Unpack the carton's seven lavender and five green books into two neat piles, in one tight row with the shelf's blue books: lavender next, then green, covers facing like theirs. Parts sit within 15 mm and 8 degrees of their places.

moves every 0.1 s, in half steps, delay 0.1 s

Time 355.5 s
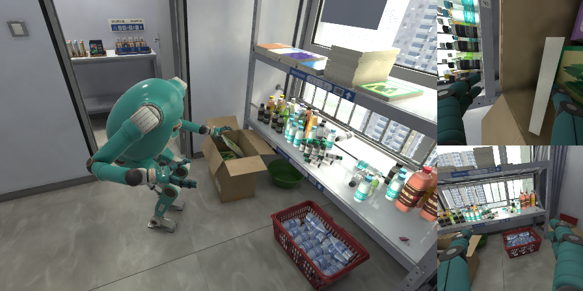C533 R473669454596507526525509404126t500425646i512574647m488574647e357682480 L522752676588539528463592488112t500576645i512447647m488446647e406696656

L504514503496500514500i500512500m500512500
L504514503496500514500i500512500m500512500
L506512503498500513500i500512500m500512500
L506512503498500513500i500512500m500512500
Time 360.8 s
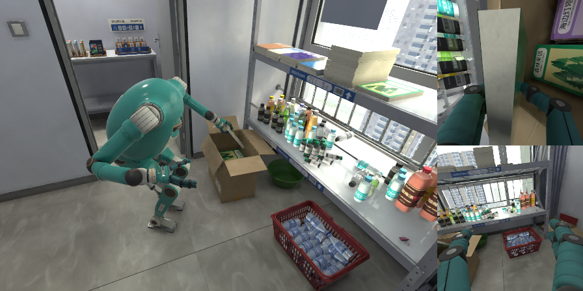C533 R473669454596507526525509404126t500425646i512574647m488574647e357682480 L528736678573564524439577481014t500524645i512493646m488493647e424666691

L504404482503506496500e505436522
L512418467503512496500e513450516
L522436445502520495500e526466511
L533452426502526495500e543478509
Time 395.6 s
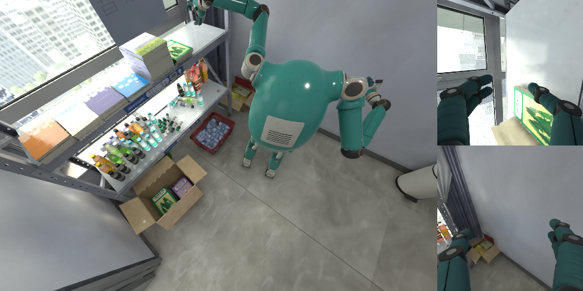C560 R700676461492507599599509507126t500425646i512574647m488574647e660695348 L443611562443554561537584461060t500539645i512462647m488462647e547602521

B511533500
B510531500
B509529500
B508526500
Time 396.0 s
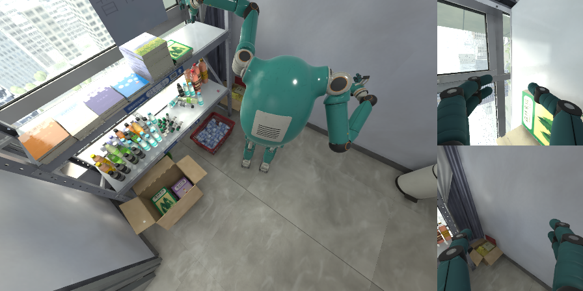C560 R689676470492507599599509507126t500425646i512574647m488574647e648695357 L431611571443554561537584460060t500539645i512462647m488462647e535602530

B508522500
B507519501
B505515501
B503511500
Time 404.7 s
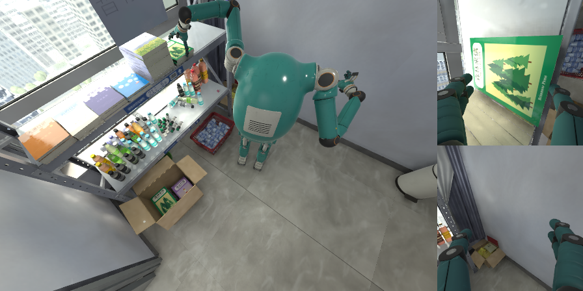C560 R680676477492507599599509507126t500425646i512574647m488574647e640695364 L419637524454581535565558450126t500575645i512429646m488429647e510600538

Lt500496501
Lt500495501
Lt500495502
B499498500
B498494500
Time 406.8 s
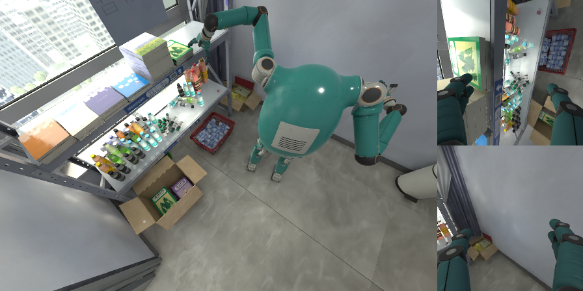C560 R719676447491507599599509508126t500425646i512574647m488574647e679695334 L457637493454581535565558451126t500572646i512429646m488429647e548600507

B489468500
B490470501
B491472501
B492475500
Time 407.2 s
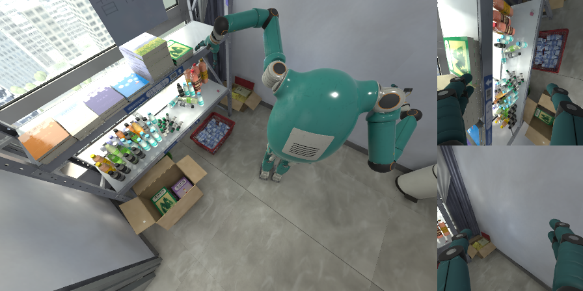C560 R731676438491507599599509508126t500425646i512574647m488574647e692695325 L469637484454581535565558451126t500572646i512429646m488429647e560600498

B493479500
B494483500
B495487500
B497491500
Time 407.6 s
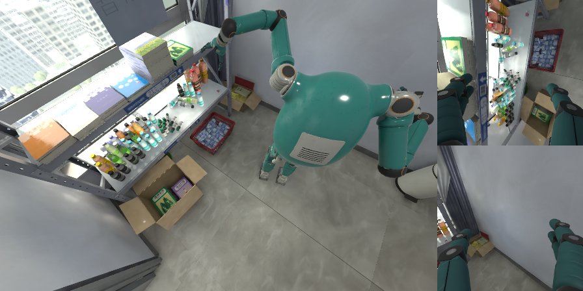C560 R739676432491507599599509508126t500425646i512574647m488574647e700695319 L477636477454581535565558451126t500572646i512429646m488429647e568600492

B498494500
B498498501
B493503503
B485506505
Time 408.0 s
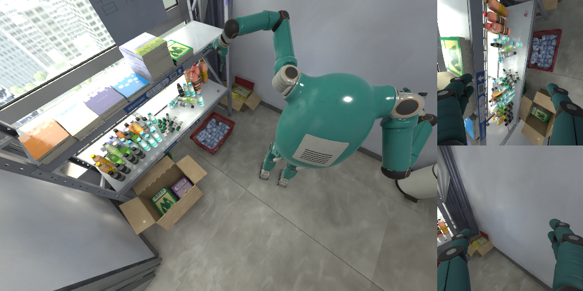C560 R741676430491507599599509508126t500425646i512574647m488574647e702695317 L479636475454581535565558451126t500572646i512429646m488429647e570600490

B476509508
B467512511
B458515514
B452517517
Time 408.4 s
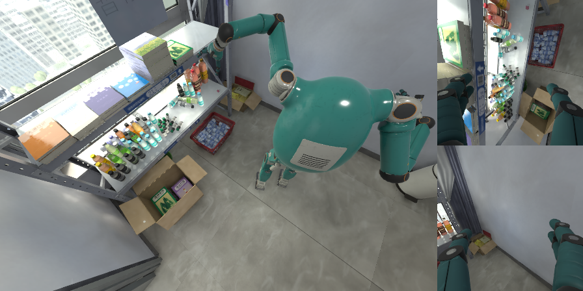C560 R733676425489507599599509511126t500425646i512574647m488574647e697695311 L470637464453581534566558452126t500572646i512429646m488429647e561601480

B447519519
B442521520
B439522521
B437523521
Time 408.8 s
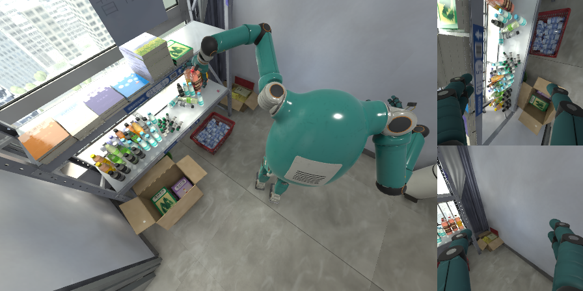C560 R716676412483507598598509516126t500425646i512574647m488574647e685695296 L451637436451581531569558456126t500572646i512429646m488429647e540600457

L500500498 B437523522
B437522522
B439521521
B443521519
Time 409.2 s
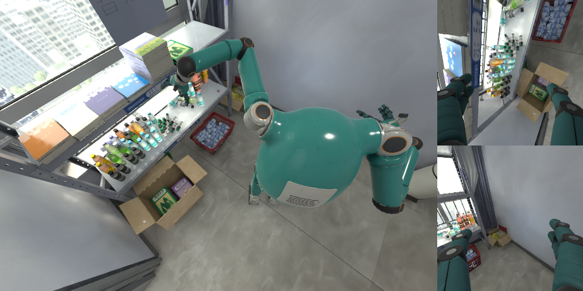C560 R695676394477507597597509523126t500425646i512574647m488574647e673695277 L429637400449582528572558461126t500572646i512429646m488429647e517600428

B448519518
B453517516
B460515514
B468512511
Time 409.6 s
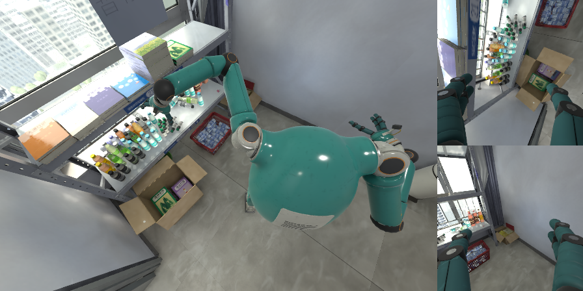C560 R678676378471507596596509528126t500425646i512574647m488574647e663695260 L412637370448581525574558465126t500572646i512429646m488429647e499600402

B476509509
B484505506
hold
hold
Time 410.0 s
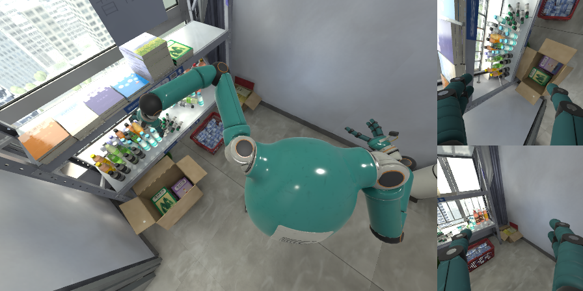C560 R671676370469507595595509531126t500425646i512574647m488574647e659695251 L405637353447581524575558467126t500572646i512429646m488429647e491600389

hold
hold
hold
hold
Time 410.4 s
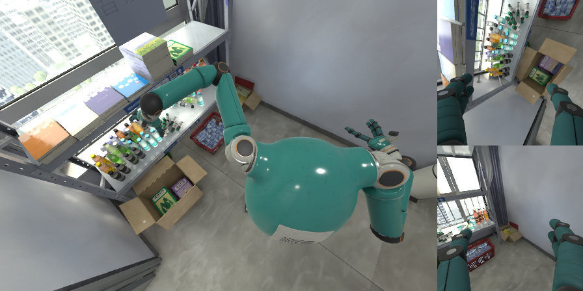C560 R671676371469507595595509531126t500425646i512574647m488574647e659695252 L406637355447581523574558467126t500572646i512429646m488429647e491600389

hold
hold
R500504500 L500502502
R500514500498500500500e500504498 L500512502498500500500e496518508
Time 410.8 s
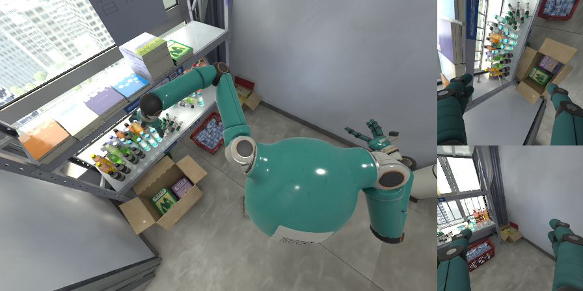C560 R671676371469507595595509531126t500425646i512574647m488574647e659695251 L406637354447581523574558467126t500572646i512429646m488429647e491600389

R500526500e500510498 L500524504e490536516
R500536500498500500500e498520498 L500534504498500500500e484548522
R500540500e496528500 L500538500e478554520
R500546500500500500500e492536500 L500546500500500500500e478558518
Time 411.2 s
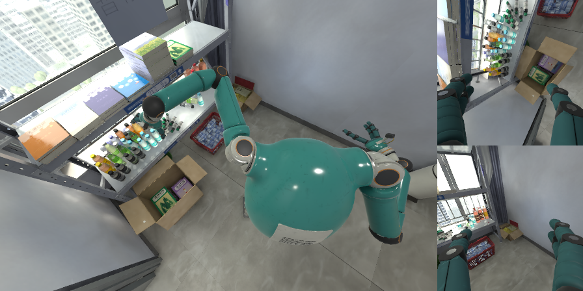C560 R671682371468509594595510531126t500425646i512574647m488574647e659697251 L406642355447582522575557466126t500572646i512429646m488429647e489607392

R498552500e486540502 L500554498e480556516
R500544500e490538502 L500546498e484550512
R500536500e496534502 L500536498e484544508
R500536500e496536502 L500536500e486546508
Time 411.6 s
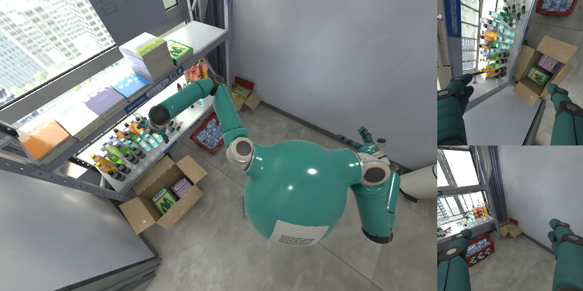C560 R671693371469510594595510531126t500425646i512574647m488574647e657705251 L406653355447582522574557466126t500572646i512429646m488429647e485620396

R500538500e494538502 L500540500e488546508
R500536500e496536500 L500538500e488544506
R500536500502500500500e496536500 L500538498e488542504
R500538500e496538502 L500540498502500500500e488544504
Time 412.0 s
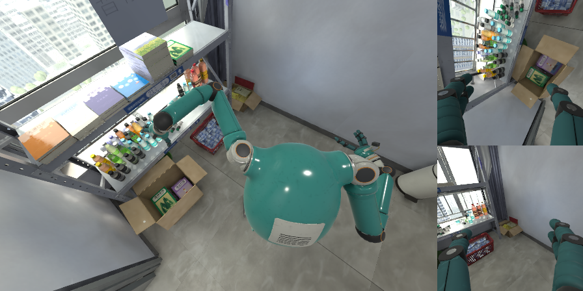C560 R671701371469509594595510531126t500425646i512574647m488574647e656713251 L406661355447582522575557466126t500572646i512429646m488429647e482630398

R500540500e496538502 L500540500e490544504
R500540500e496538502 L500540500e492544504
R500540500e496538502 L500540500e492544504
R500540502e494538502 L500542498e492544504
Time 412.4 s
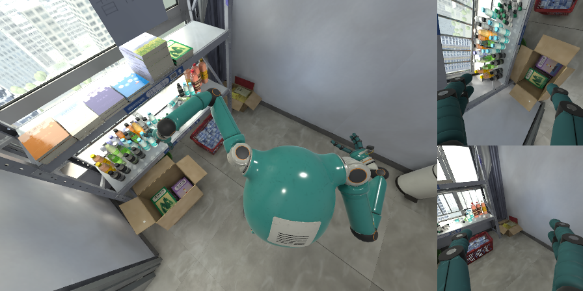C560 R671711371468509595595509531126t500425646i512574647m488574647e655723252 L406671355447582523575558467126t500572646i512429646m488429647e480642399

R500538502e494536504 L500540498e492540504
R500536500502500500500e494534502 L500536500e494536504
R500536500e494534502 L500536500e494538504
R500534500e496534502 L500536500e492538502
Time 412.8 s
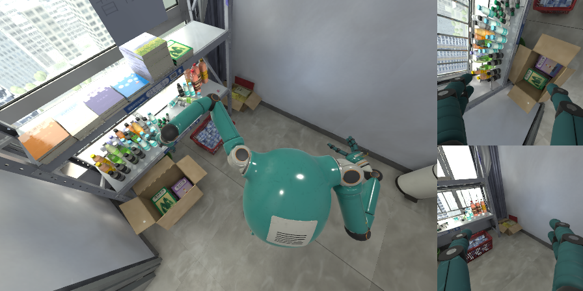C560 R671718371469508595595509531126t500425646i512574647m488574647e654729252 L406679354447582523575558467126t500572646i512429646m488429647e478649400

R500534500e496534502 L500536500e492536502
R500532500e498532502 L500532500e492536502
R500524500e500528500 L500524500502500500500e492530500
R500512500 L500512498e492516498
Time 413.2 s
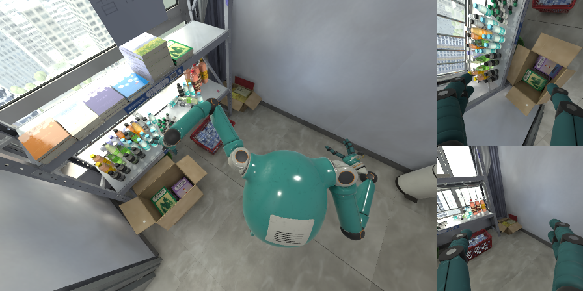C560 R671726371469508595595509531126t500425646i512574647m488574647e653737252 L406686354447582523575558467126t500572646i512429646m488429647e477657400

hold
hold
hold
hold
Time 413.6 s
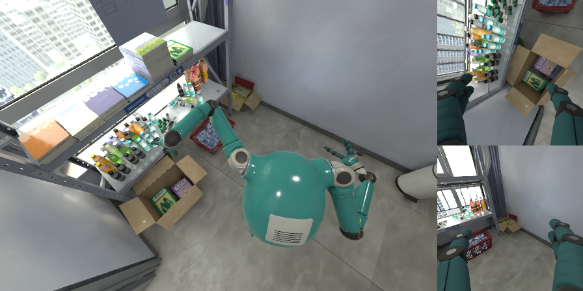C560 R671727371469508595595509531126t500425646i512574647m488574647e653739253 L406688354447581524575558467126t500572646i512429646m488429647e476659400

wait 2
L500500500
L500498498496498502500
L500494496494496502500
L502492496494496502500e502514506
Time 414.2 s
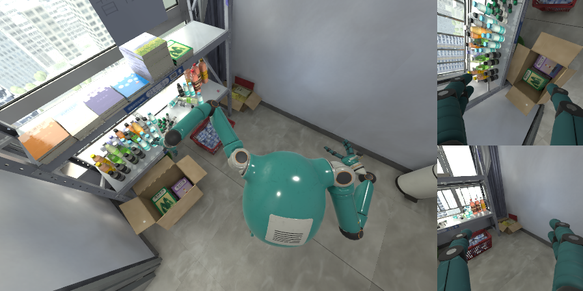C560 R671727371469508595595509531126t500425646i512574647m488574647e653739253 L406687354446581521574558467126t500572646i512429646m488429647e476660400

L504490496492494502500e500524508
L504488494490492504500e502528510
L504484494488490504500e500530508
L506482494486490504500e504534512
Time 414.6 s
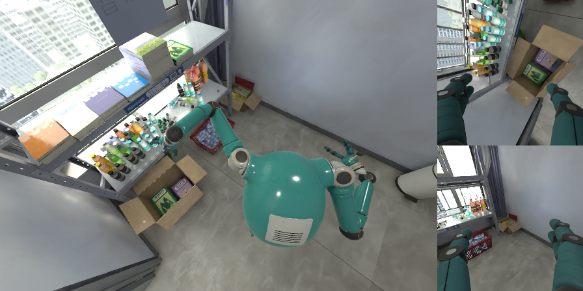C560 R671727371469508595595509531126t500425646i512574647m488574647e653739253 L406685352443581513575558467126t500572646i512429646m488429647e477664402

L508480494484490506500e502538510
L510478494484488508500e502544510
L510476496482486508500e500548508
L512476500480484510500e502556508
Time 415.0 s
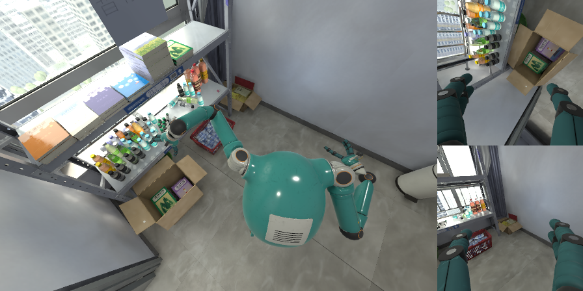C560 R671727371469508595595509531126t500425646i512574647m488574647e653739252 L408679350438578496575557467126t500572646i512429646m488429647e477675404

L514476502480484512500e500562506
L516474504478484512500e498562502
L518474506478482514500e496568498
L520476510476482516500e494576494
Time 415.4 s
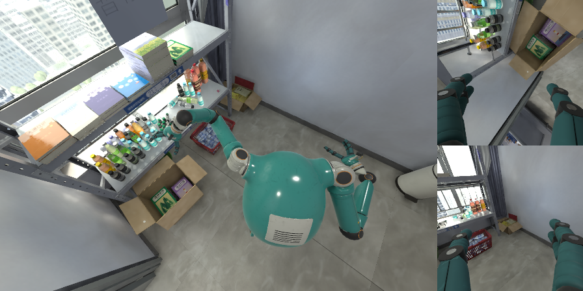C560 R671727371469508595595509531126t500425646i512574647m488574647e653739253 L411674351433571478574559466126t500572646i512429646m488429647e477685405

L522478514476482518500e494578490
L524482518476482520500e496578486
L526486522474484520500e494580480
L526488524474484522500e490582472
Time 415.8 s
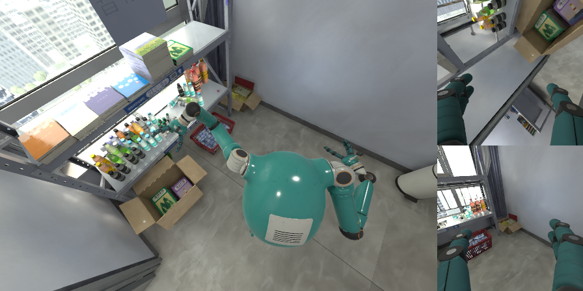C560 R671727371469508595595509531126t500425646i512574647m488574647e653739253 L416669353428555456569563465126t500572646i512429646m488429647e476702403

L526494526474484524500e490584464
L528500528474484526500e488584456
L528504532472488528500e486584450
L528506538472492530500e484580442
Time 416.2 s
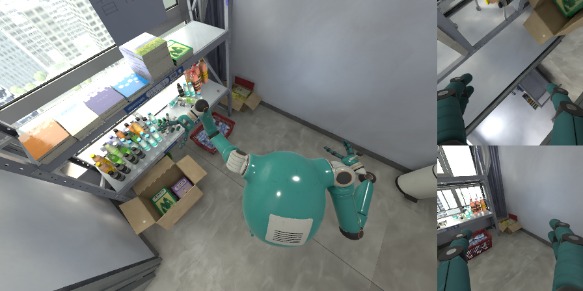C560 R671727371469508595595509531126t500425646i512574647m488574647e653739253 L422667359426529439561568459126t500572646i512429646m488429647e474721395

L524506546472500536500e484576434
L520502566470514544500e482570428
L518496602468536550500e478564422
L522496652464564554500e476552420
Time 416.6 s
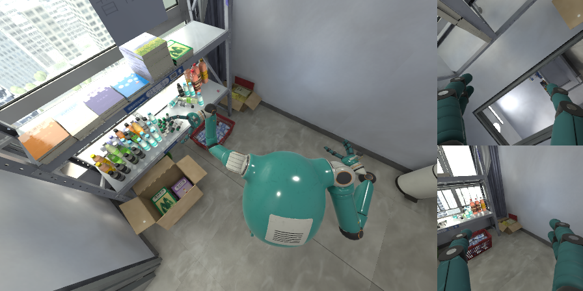C560 R671727371469508595595509531126t500425646i512574647m488574647e653739253 L427667372419492442536572440126t500572646i512429646m488429647e470738381

L540510692464588548500e474540426
L566536708466602534500e476526436
L592562702466604520500e478516446
L616588686468604508500e478508454
